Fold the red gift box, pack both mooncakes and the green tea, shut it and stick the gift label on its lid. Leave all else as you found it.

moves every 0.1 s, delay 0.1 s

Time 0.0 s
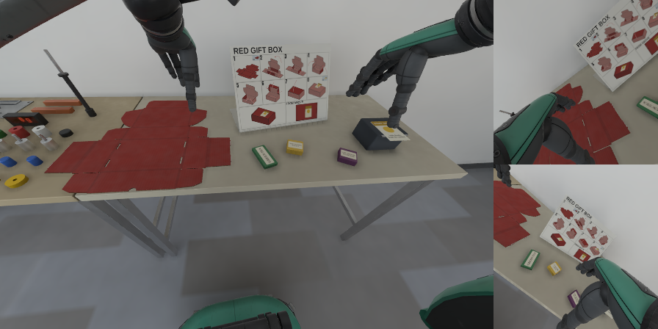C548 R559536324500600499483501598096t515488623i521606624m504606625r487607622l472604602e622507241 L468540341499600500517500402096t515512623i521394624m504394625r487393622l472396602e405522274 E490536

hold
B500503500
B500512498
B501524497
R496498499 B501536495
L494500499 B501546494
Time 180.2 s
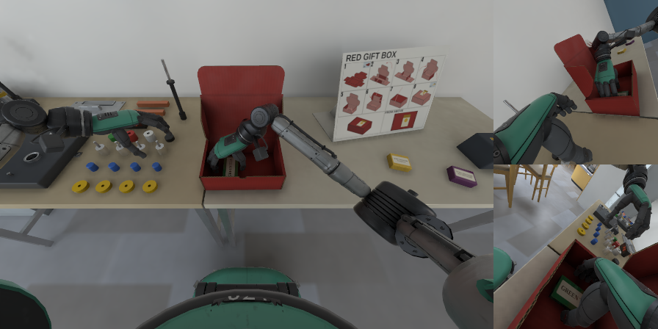C553 R484605328500600500400500496079t515500624i521594625m504593626r488594622l473594607e570575281 L431583333535593512429534438080t515501625i521406625m504406625r488406622l472404607e378563234 E500545

R506455488
R506460479
R509474477500501500500
R515487481500503500500
R526496488499507500500
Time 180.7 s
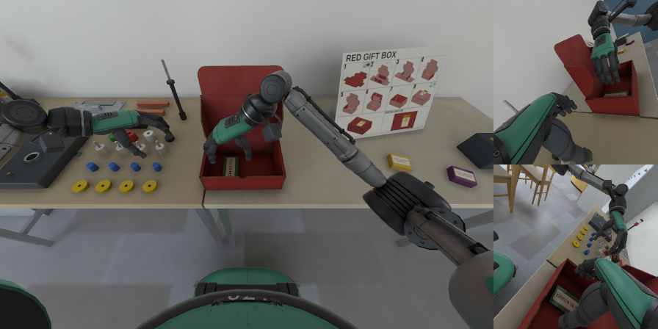C553 R488586320500600501400500498084t515497624i521596625m504596625r488596621l473597606e576573281 L431583333535593512429534438080t515501625i521406625m504406625r488406622l472404607e378563235 E500545

R537499495499511500500
R547500498499515500500
R553500499500517500500
R556501499500518500500
R557501499499519500500
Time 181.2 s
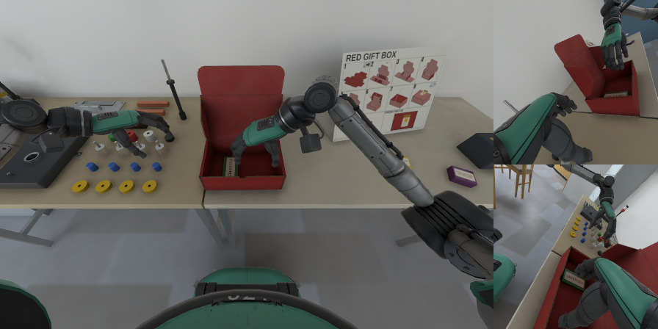C553 R510586317499600501402499521084t515497624i521596625m504596625r488596621l473597606e596573267 L431583333535593512429534438080t515501625i521406625m504406625r488406622l472404607e378563234 E500545

R557501499499519499500
R556501500500518499500
R555501500500516500500
R555501500499515500500
R555501501499515500500
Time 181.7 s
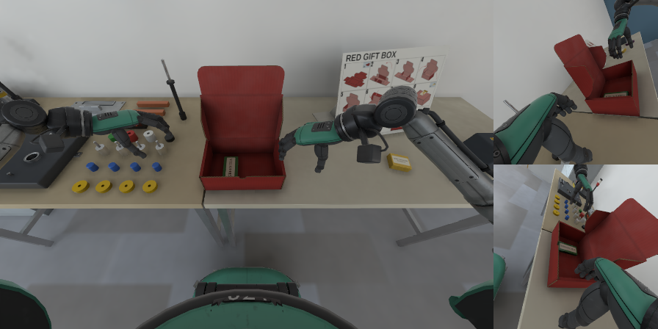C553 R539586317499600500414499551084t515497624i521596625m504596625r488596621l473597606e615563246 L431583333535593512429534438080t515501625i521406625m504406625r488406622l472404607e378563234 E500545

R554501501500515500500
R553501501500515499500e516476463
R553502501500515499500e503501467
R553502500499516500500e494518471
R554503500499516500500
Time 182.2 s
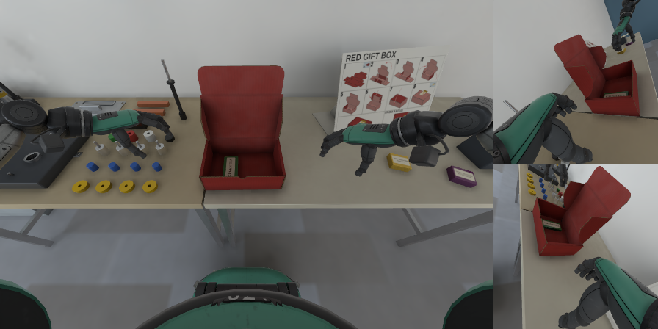C553 R567586318500600501431499572084t515497624i521596625m504596625r488596621l473597606e621557227 L431583333535593512429534438080t515501625i521406625m504406625r488406622l472404607e378563235 E500545

R554503501499516499500
R554503501499517499500
R554503501499517500500
R553503501499517500500
R553504502499517499500
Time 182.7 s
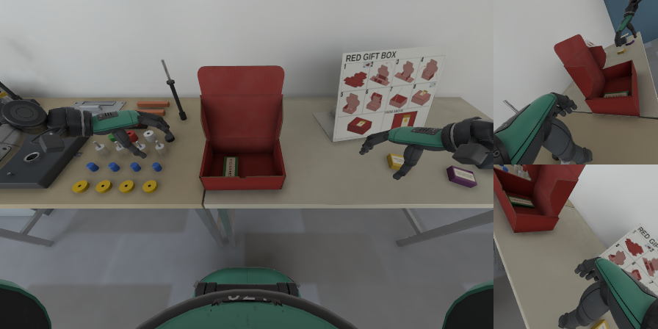C553 R595587319499600500455499589084t515497624i521596625m504596625r488596621l473597606e617564219 L431583333535593512429534438080t515501625i521406625m504406625r488406622l472404607e378563235 E500545

R553503502500517499500
R553503503500517500500
R552503503500517500500
R552503503499517500500
R552503504499518500500
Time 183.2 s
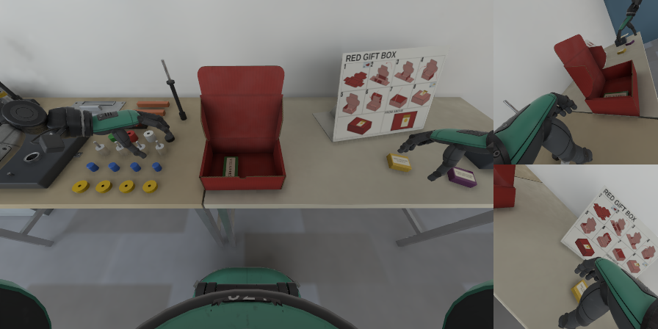C553 R623589321499600500484500599084t515497624i521596625m504596625r488596621l473597606e617564219 L431583333535593512429534438080t515501625i521406625m504406625r488406622l472404607e378563235 E500545

R552503504500518499500e506491506
R552503505500518499500
R552504505500518499500
R552503505500518500500
R551504506500517500500
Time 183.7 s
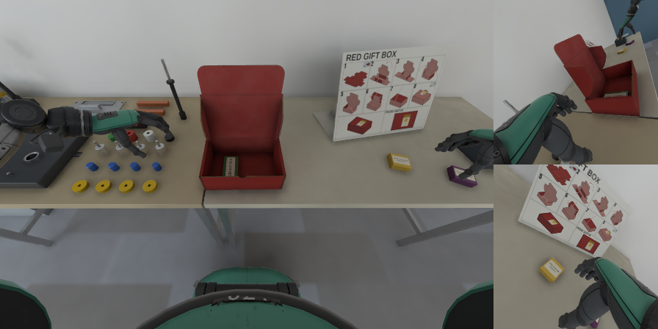C553 R650590323500600500516500599084t515497624i521596625m504596625r488596621l473597606e620559223 L431582333535593512429534438080t515501625i521406625m504406625r488406622l472404607e378563234 E500545

R551504507500517499500
R551504507500518499500
R548503507500517499500e508475523
R531501505500511499500e505481515
R512500502
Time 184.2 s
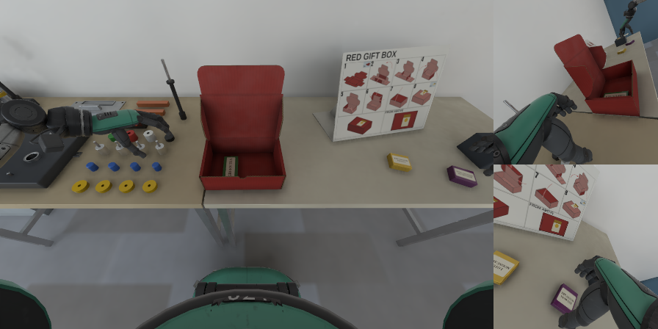C553 R677591326499600500545501589084t515497624i521596625m504596625r488596621l473597606e623548233 L431582333534593512429534438080t515501625i521406625m504406625r488406622l472404607e378563234 E500545

hold
hold
hold
R500500500
R499511500
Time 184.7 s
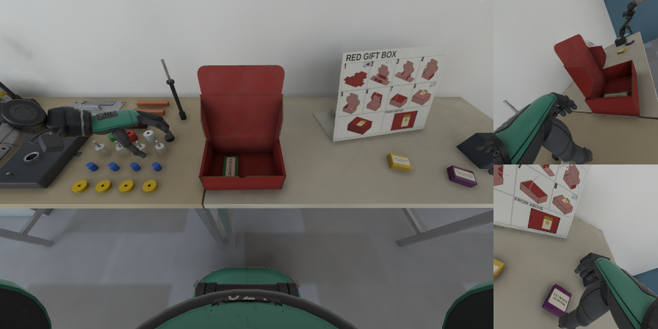C553 R678591327500600500547500589084t515497624i521596625m504596625r488596621l473597606e623548233 L431582333534593512429534438080t515501625i521406625m504406625r488406622l472404607e378563234 E500545

R498531501
R497541501
R498536501
R499526501
R500520501
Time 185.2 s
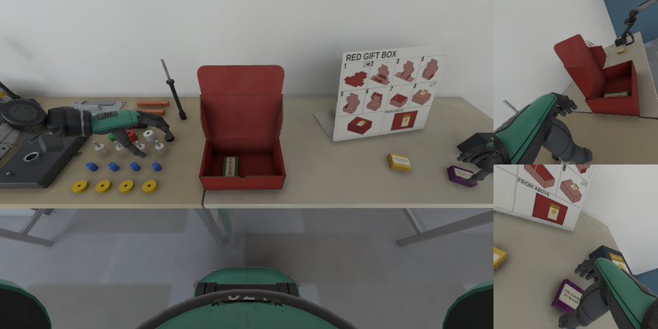C553 R677607327500600500547500588084t515497624i521596625m504596625r488596621l473597606e621555235 L431582333534593512429534438080t515501625i521406625m504406625r488406622l472404607e378563234 E500545

R499515500
R500510500
R500507500
hold
hold
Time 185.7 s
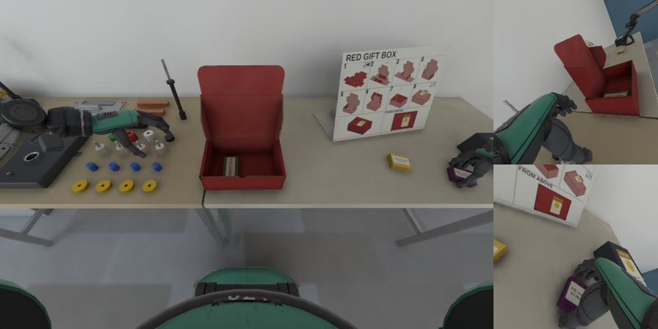C553 R677612327501600501547499588084t515497624i521596625m504596625r488596621l473597606e620557236 L431582333535593512429534438080t515501625i521406625m504406625r488406622l472404607e378563235 E500545

hold
Rt500505500i500494500m500495500r500495500l500496502
Rm500495500
Rt500504500i500494500m500494500r500495500l500496502
Rt500504500i500494501m500494501r500495500l500496502
Rt500504500i500494500m500494501r500495500l500495501
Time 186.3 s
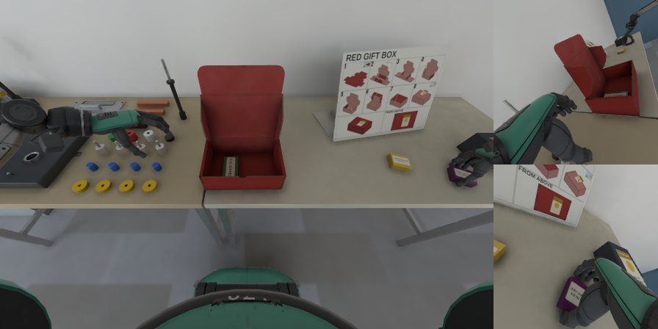C553 R677612327501600501547499588073t515503625i521588625m504592625r488590621l473592608e620557236 L431582333535593512429534438080t515501625i521406625m504406625r488406622l472404607e378563234 E500545

Rt500504500i500495500r500495500l500496501
Rt500504500i500496500m500495500r500495500l500494500
Rt500504500i500495500m500495500r500495500l500494500
Rt500504500i500495500m500495500r500495500
Rt500504500i500495500m500495500r500495500l500495500
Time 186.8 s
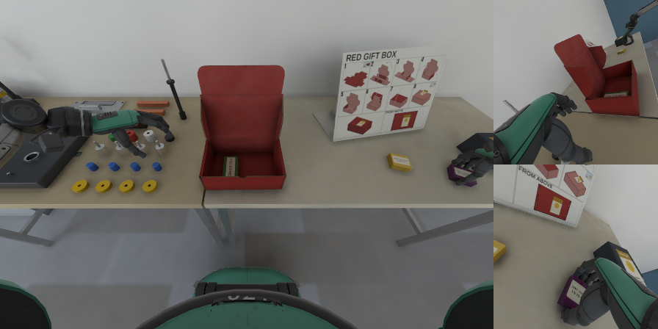C553 R677612327501600501547499588061t515508624i521581625m504587625r488582621l473582609e620557236 L431582333535593512429534438080t515501625i521406625m504406625r488406622l472404607e378563235 E500545

Rt500504500i500495500m500495500r500495500l500495500
Rt500499500i500499500m500495500r500495500l500495500
Rt500499500m500495500r499500500l500495500
Rm500495500r500501500l500495500
Rm500495500l500495500
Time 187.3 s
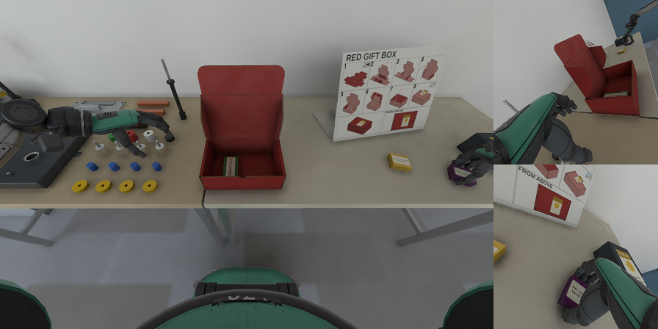C553 R677612327501600501547499588058t515508624i521580625m504580625r487579622l473575609e620557236 L431582333535593512429534438080t515501625i521406625m504406625r488406622l472404607e378563235 E500545

Rm500495500l500501500
Rm500495500l500502500
Rt500503500m500501500
Rt500508500i500497500m499500500r500499500
Rt500512500i500494500m500499500
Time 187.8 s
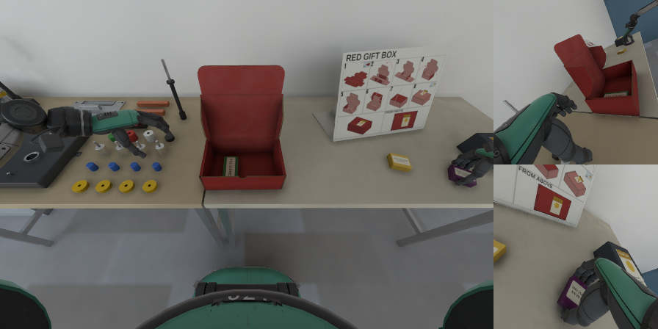C553 R677612327501600501547499588056t516508625i521581625m504578625r488579622l473575609e620557236 L431582333535593512429534438080t515501625i521406625m504406625r488406622l472404607e378563235 E500545

Rt500512499i500493499m500497499
Rt500512499i500492499m501494499r500499500l500499500
Ri500492499
Rr500499500
Rr500499500
R499496499
R500485498
R501469499
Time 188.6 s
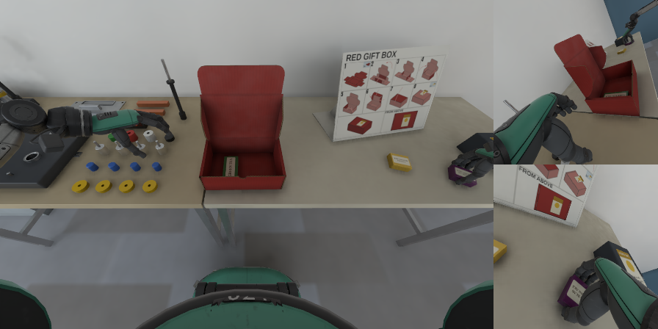C553 R677610327500600500547500588053t516510624i521579625m504578625r488577622l472575609e621556235 L431582333534593512429534438080t515501625i521406625m504406625r488406622l472404607e378563234 E500545

R501455499
R500451499
R500457499
R497471499
R493485499
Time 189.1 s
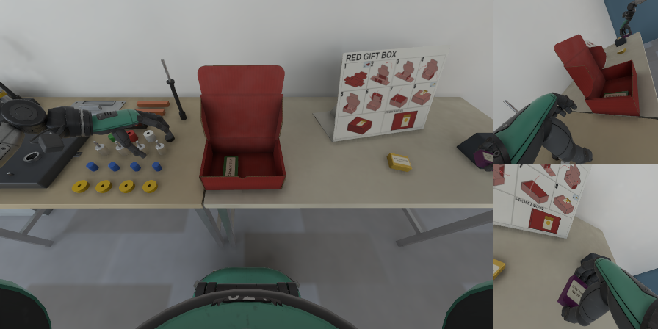C553 R677589327500600500546500589053t516510624i521579625m504578625r488577622l472575609e624548233 L431582333534593512429534438080t515501625i521406625m504406625r488406622l472404607e378563234 E500545

R487495498500499500500
R481498498500498500500
R474498497500497500500
R467498496500497500500
R461498495500497500500
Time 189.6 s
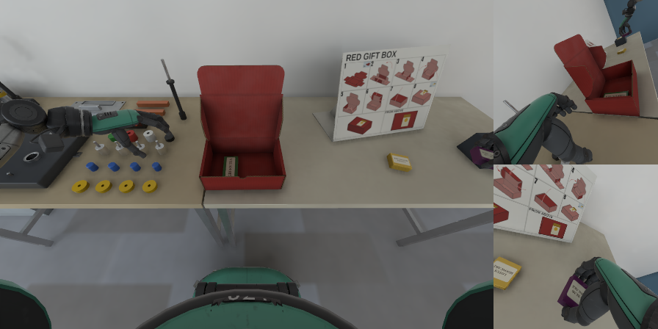C553 R665588326501600500543499590053t516510624i521579625m504578625r488577622l472575609e622554227 L431582333534593512429534438080t515501625i521406625m504406625r488406622l472404607e378563234 E500545

R456498495499497500500
R452498496499496501500e494512486
R448498496500495501500e494510486
R446498496500495500500
R445499495500495500500
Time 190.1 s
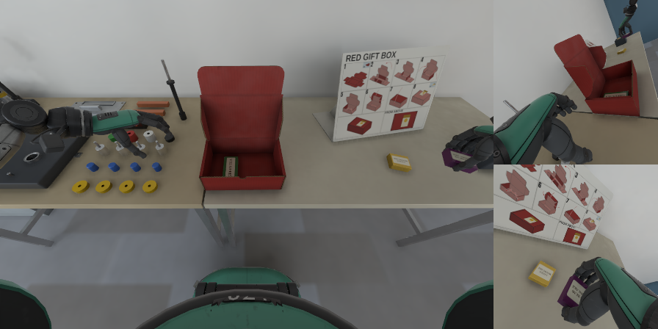C553 R639587324501600500536499593053t516510624i521579625m504578625r488577622l472575609e619561220 L431583333534593512429534438080t515501625i521406625m504406625r488406622l472404607e378563235 E500545

R444499496499495501500
R444499496499495501500
R445499497500494500500
R444500496500494500500e500500499
R444499496500495501500e503496503
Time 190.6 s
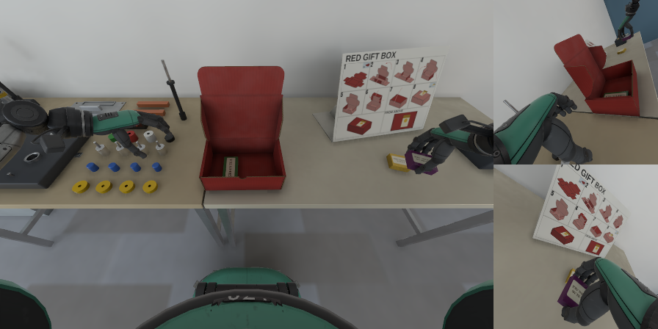C553 R610587321501600500527500596053t516510624i521579625m504578625r488577622l472575609e617564217 L431583333534593512429534438080t515501625i521406625m504406625r488406622l472404607e378563235 E500545

R444498497500495501500
R445498498500495500500
R445498498500495500500
R444498498500495500500
R443498498500494501500
